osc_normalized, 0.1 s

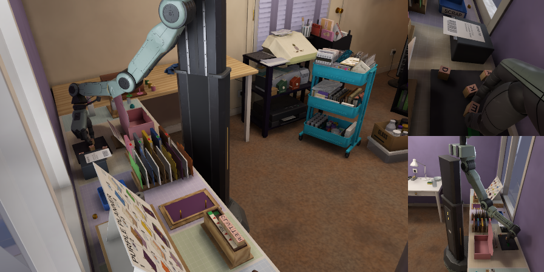R 191 -524 55, -17 8 -98, 94 32 -14, 7, tips 19 38 148, 21 76 150, 8 53 77, -14 50 69. Base. Camera 1169 617 888, -77 -37 -52, -42 91 -4

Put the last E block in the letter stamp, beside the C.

[0.011, 0.006, 0.071, 0.000, 0.006, 0.000, 1.00, 0.000, 0.000, 0.000, 0.000, 0.000, 0.000, 0.000, 0.006, -0.001, 0.000, 0.005, -0.010, 0.000, 0.000, 0.000]
